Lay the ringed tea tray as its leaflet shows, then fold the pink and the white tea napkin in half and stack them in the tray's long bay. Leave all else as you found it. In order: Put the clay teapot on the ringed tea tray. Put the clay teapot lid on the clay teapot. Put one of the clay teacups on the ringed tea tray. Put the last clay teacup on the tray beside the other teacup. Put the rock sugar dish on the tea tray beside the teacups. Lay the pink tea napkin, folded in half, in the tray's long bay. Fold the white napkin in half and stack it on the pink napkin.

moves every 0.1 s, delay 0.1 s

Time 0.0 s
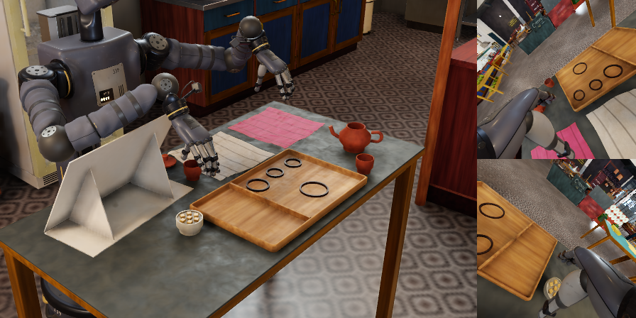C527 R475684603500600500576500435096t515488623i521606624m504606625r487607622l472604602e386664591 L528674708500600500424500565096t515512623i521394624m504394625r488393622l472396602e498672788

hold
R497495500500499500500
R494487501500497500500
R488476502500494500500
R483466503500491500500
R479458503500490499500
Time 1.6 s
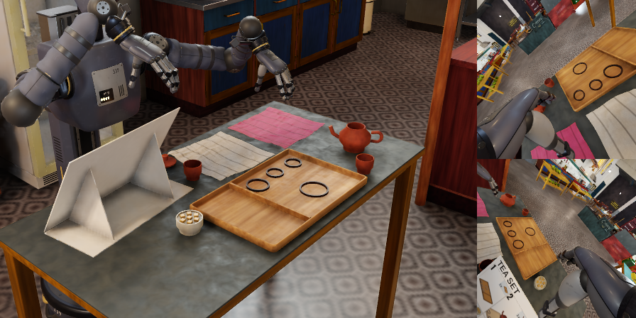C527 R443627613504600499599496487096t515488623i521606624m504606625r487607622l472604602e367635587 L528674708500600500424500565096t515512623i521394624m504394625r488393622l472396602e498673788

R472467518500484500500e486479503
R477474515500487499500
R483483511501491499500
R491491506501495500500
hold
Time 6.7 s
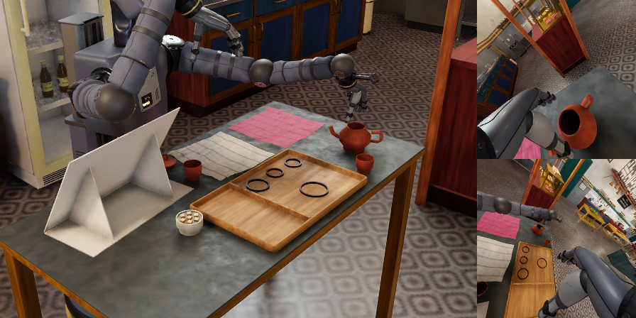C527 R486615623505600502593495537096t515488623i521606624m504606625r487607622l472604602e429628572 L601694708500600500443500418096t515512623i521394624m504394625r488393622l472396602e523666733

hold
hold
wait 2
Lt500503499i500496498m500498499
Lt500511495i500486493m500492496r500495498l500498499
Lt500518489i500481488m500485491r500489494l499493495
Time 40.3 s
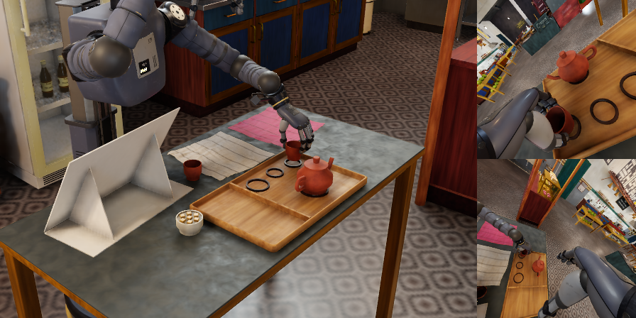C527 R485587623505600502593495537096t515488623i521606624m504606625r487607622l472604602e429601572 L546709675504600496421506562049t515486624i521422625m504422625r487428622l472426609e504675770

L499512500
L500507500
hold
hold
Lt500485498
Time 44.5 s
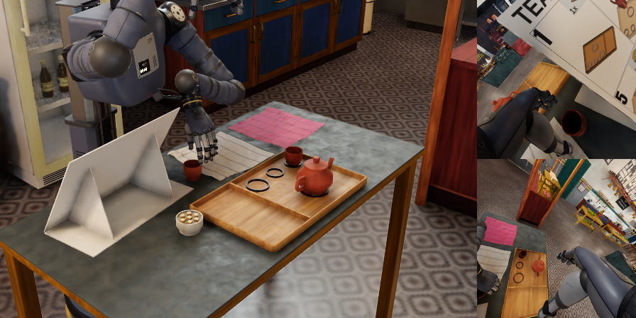C527 R485587623505600502593495537096t515488623i521606624m504606625r487607622l472604602e429600572 L467704656501600500459501591084t514503624i521405625m504404625r487404622l472403606e495689742

hold
hold
hold
L500500500
L500503500
L499509500
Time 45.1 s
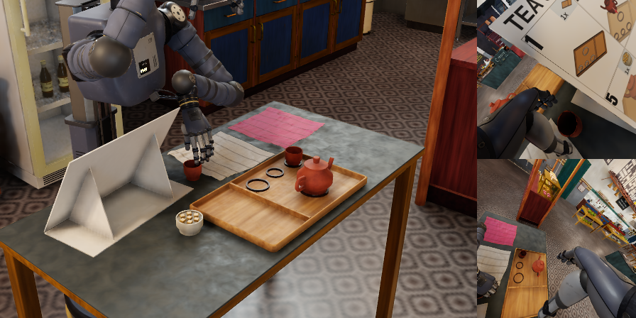C527 R485587623505600502593495537096t515488623i521606624m504606625r487607622l472604602e429600572 L466704656500600500460501592084t514503624i521405625m504404625r487404622l472403606e495689742

L499516500
L499522500
L499522500
L500517500
L500511500
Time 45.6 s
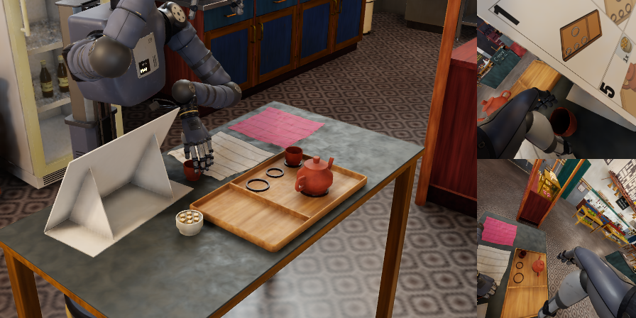C527 R485587623505600502593495537096t515488623i521606624m504606625r487607622l472604602e429601572 L466713656500600500460500592084t514503624i521405625m504404625r487404622l472403606e492691746

hold
hold
Lt501495500i500504500m500504500r500503500l500502501
L500500500t501487500i500512500m500512500r500511500l500509503
Li500512500m500512500r500511500l500509503
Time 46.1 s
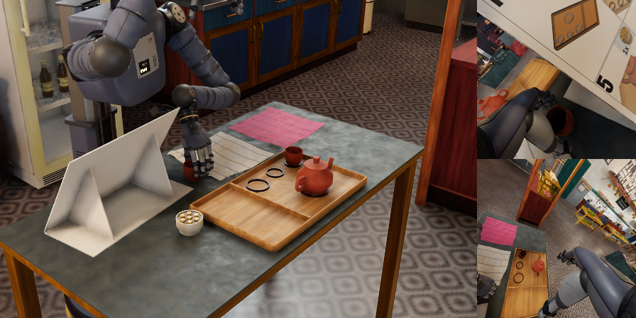C527 R485587623505600502593495537096t515488623i521606624m504606625r487607622l472604602e429601572 L466715656500600500460500592075t515498624i521409625m504408625r487407622l472406607e492692747

Lt500488500i500512500m500512500r500511500l500509502
Lt500499500i500501500m500503500r500507500l500507500
Lt500495500i500502500m500501500r500507500l500508500
Lt500490500i500505500m500502500r500506500l500506500
Lt500485498i500508499m500504499
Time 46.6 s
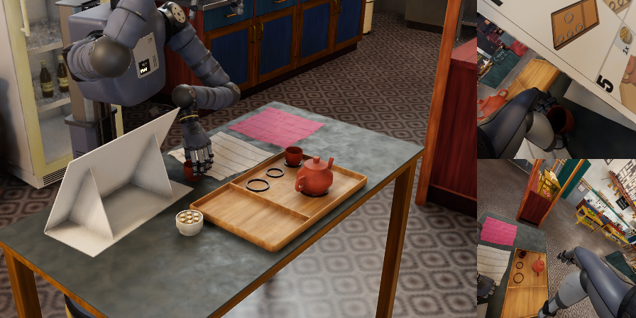C527 R485587623505600502593495537096t515488623i521606624m504606625r487607622l472604602e429601572 L466715656500600500460500592054t515487624i521419625m504418625r487421622l472419609e492692747

Li500507499
Lt501487498i499510499m500505499r500503500l500503500
L500499500i499511499l500504500
L500494500m500506500r500503500
L500487500t501487499e506495494
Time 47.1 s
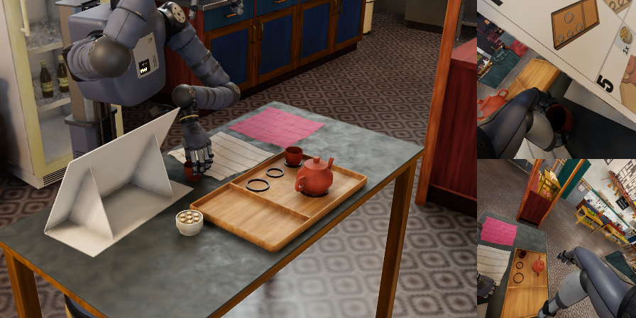C527 R485587623505600502593495537096t515488623i521606624m504606625r487607622l472604602e429601572 L466714656500600500460500591050t515485624i521420625m503420625r487426622l472424609e492691747

L499480500
L499477500
L500480500
L500486500
L500492501
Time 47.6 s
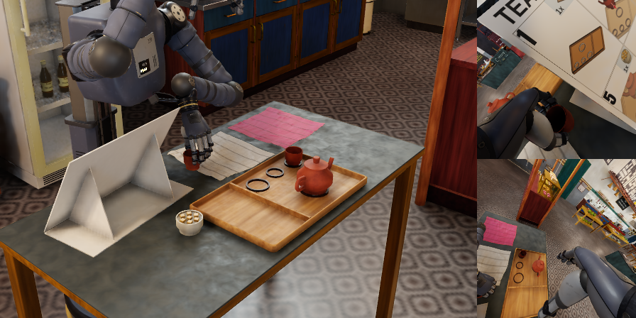C527 R485587623505600502593495537096t515488623i521606624m504606625r487607622l472604602e429600572 L466705656500600500460501592050t515485625i521420625m503421625r487427622l472424609e495689742

hold
hold
hold
L508500500
L517500500
L529500502
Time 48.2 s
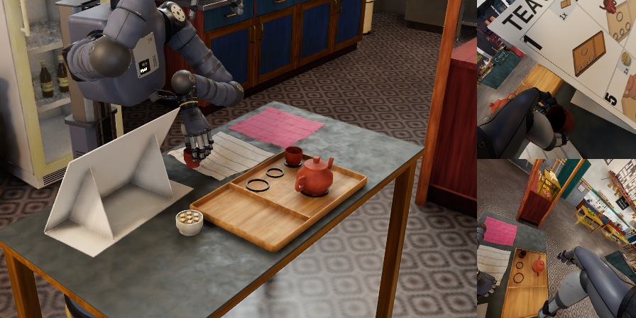C527 R485587623505600502593495537096t515488623i521606624m504606625r487607622l472604602e429600572 L468704656500600500460501591050t515485625i521420625m503421625r487427622l472424609e496688743

L538499503
L544499503
L547499503
L548499503e515483520
L549499503
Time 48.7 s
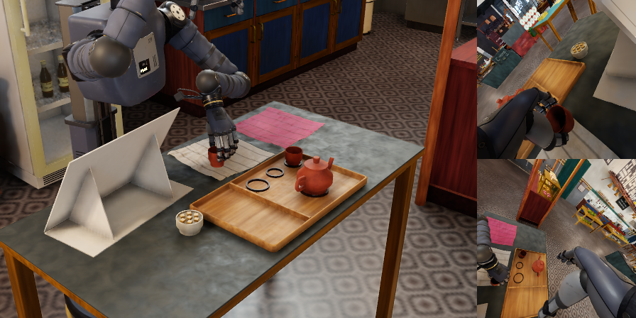C527 R485587623505600502593495537096t515488623i521606624m504606625r487607622l472604602e429601572 L490704657500600500460500592050t515485625i521420625m503421625r487427622l472424609e504680754

L549499503
L548499503
L548499504
L547500504
L544501503
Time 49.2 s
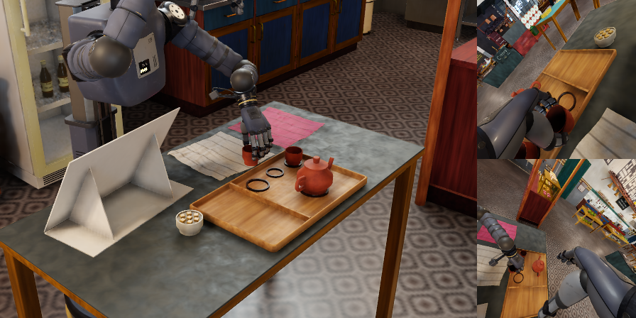C527 R485587623505600502593495537096t515488623i521606624m504606625r487607622l472604602e429601572 L516703659500600500460500592050t515485625i521420625m503421625r487427622l472424609e508673760

L538504502
L525509501
L511513501
hold
L499503500
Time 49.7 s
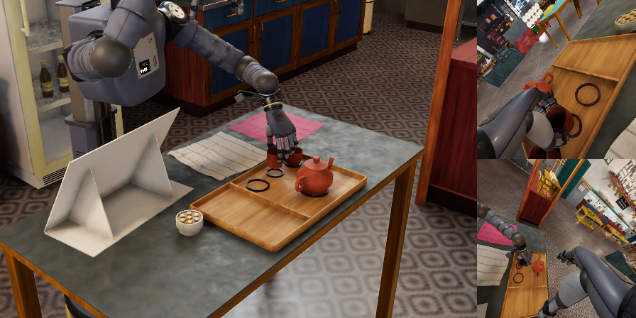C527 R485587623505600502593495537096t515488623i521606624m504606625r487607622l472604602e429601572 L531708659500600500460500592050t515485625i521420625m503421625r487427622l472424609e509672760

L499500500
hold
L500501500
L500506500
L499512500
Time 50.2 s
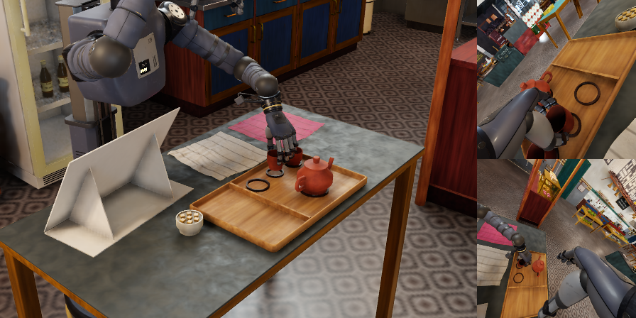C527 R485587623505600502593495537096t515488623i521606624m504606625r487607622l472604602e429601572 L530709659500600500460501592050t515485625i521420625m503421625r487427622l472424609e509673760

L499514500
L500512500
L500507500
hold
Lt502485498i500509499m501503499
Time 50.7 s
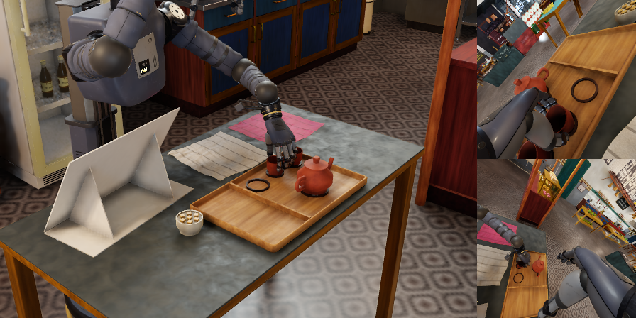C527 R485587623505600502593495537096t515488623i521606624m504606625r487607622l472604602e429601572 L530714659500600499460501591050t515485625i521420625m503421625r487427622l472424609e507675760

hold
Lt501489498i500507499
Lt500496500i500502500m500501500
Lt500501500i500499500m499500500r500499500l500499500
Lt500502500i500498500m499498500r500497500l500497500
Lt500503500i500497500m500496500r500496500l500496500
Lt500504500i499496500m500495500r500495500l500495500
Lt500512500i499489500m500489500r500483500l500484498
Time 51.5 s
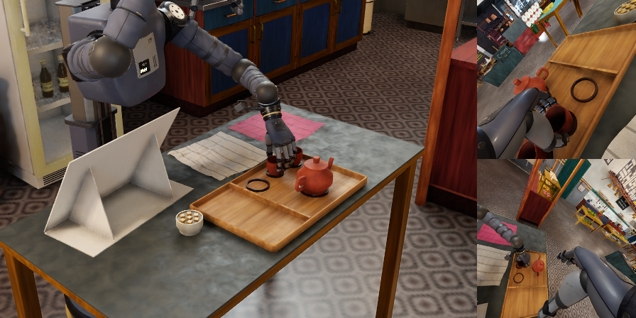C527 R485587623505600502593495537096t515488623i521606624m504606625r487607622l472604602e429601572 L530714659500600500460500592055t515488624i522418625m503418625r487423622l472421609e507675760

Lt500510500i500491500m500491500l500486498
Li500494500
Lm501498500r500497499
hold
hold
L500490500
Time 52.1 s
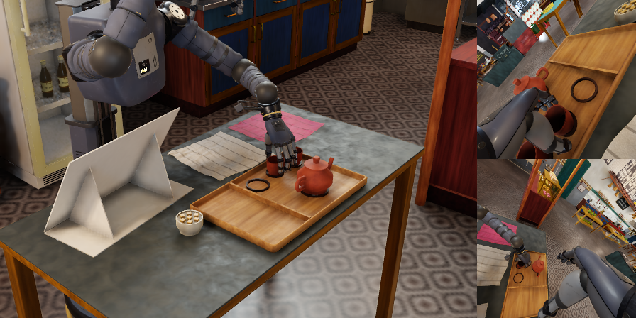C527 R485587623505600502593495537096t515488623i521606624m504606625r487607622l472604602e429601572 L530714659500600500460500592076t515499624i521408625m504408625r487408621l472407607e507675760

Rt500503501i500497501m500497500r500497500l500498501 L500479500
R500502501500501500500t500515503i500493502m500496500 L500468501e510485500
R501506502500503500500t500502501i500498501m500497500 L500464501
R504518504500509499500m500499500 L500474500
R506529507500516499500 L500489500
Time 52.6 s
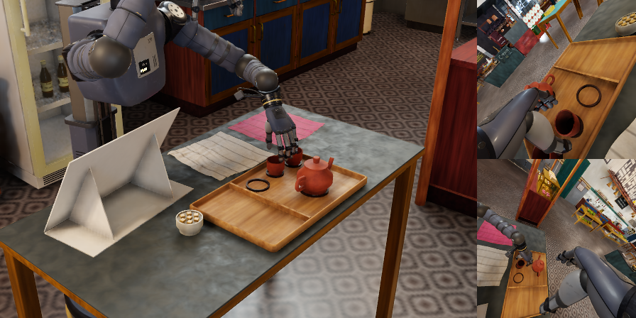C527 R486589624505600502594495533092t515495625i521601626m504603625r488604622l472602603e428602572 L530700659500600499460501591076t515499624i521408625m504408625r487408621l472407607e511669760

R507535509500519499500
R507536510500519498500
R507535510499519498500
R507535509500519499500
R506535508500519499500
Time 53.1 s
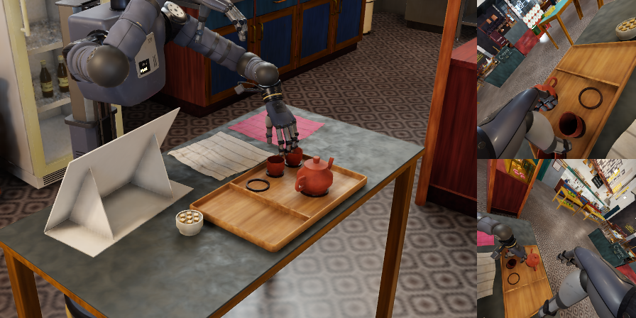C527 R490608628508600499600492499096t515490624i521603625m504603625r488604622l472602603e429606570 L530699659500600500460500592076t515499624i521408625m504408625r487408621l472407607e512668760

R506536507500519499500e507502503
R505536505500519499500e504496503
R503536503500519499500e503494503 L500499500
R500536499500520499500e502492503
R499536496500520499500e503495502
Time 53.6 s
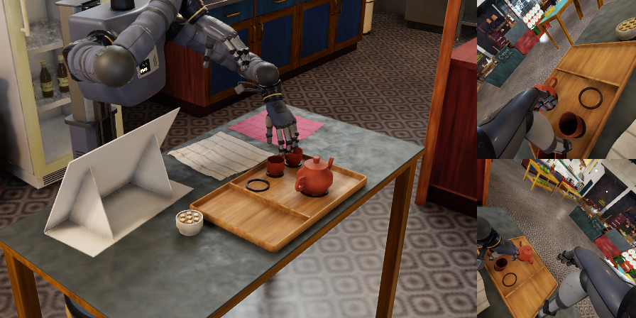C527 R492628631508600496593491464096t515490624i521603625m504603625r488604622l472602603e431605572 L530699659500600500460500592076t515499624i521408625m504408625r487408621l472407607e512669760

R498536492501519500500e502495503
R496538489501519500500e499493502
R493538484501519500500e497497500
R490538480501519501500e496501498
R488538476501519501500e493504495
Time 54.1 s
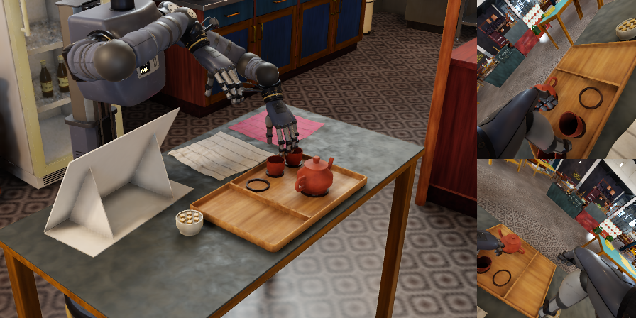C527 R490648625507600495574491433096t515490624i521603625m504603625r488604622l472602603e430603572 L530699659500600500460500592076t515499624i521408625m504408625r487408621l472407607e512668760

R486539473501519501500e491511492
R485539472502519501500e490519491
R485539471502520501500e490522491
R485539471501519501500e490523492
R486539471501519501500e489521493
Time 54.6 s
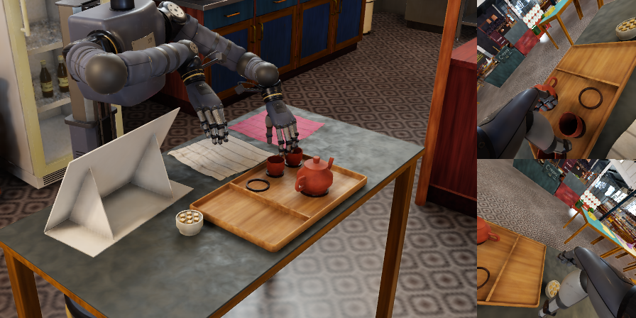C527 R482670610504600496545495411096t515490624i521603625m504603625r488604622l472602603e425613567 L530699659500600500460501592076t515499624i521408625m504408625r487408621l472407607e512668760

R486539472501519501500
R485539472501519501500
R485539471501519501500
R485539471502519501500
R486537473502518501500
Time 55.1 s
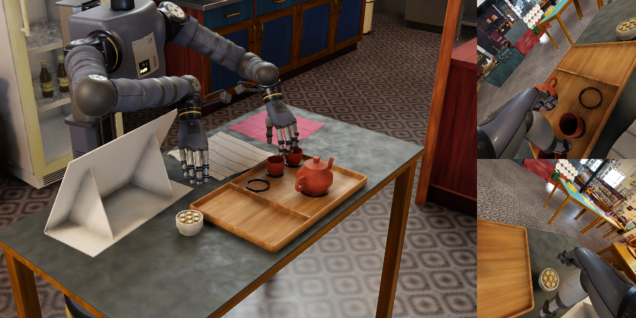C527 R474691594501600498511498401096t515490624i521603625m504603625r488604622l472602603e417624564 L530699659500600500460500592076t515499624i521408625m504408625r487408621l472407607e512669760

R487534475501517501500e491513498
R490526481500513501500e494507498
R494517488500508500500
R497508494500504500500
hold
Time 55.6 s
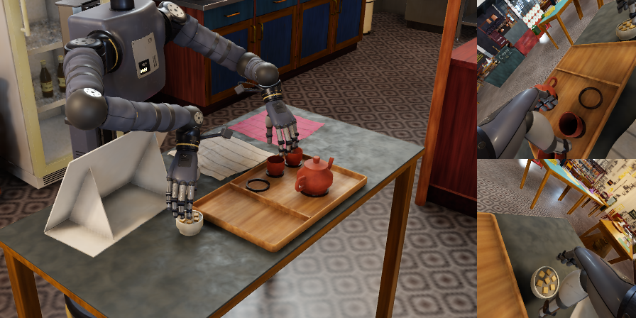C527 R469705584499600500488500401096t515490624i521603625m504603625r488604622l472602603e414629563 L530699659500600500460500592076t515499624i521408625m504408625r487408621l472407607e512669760

hold
hold
hold
R501505500
R501511500
R500517500
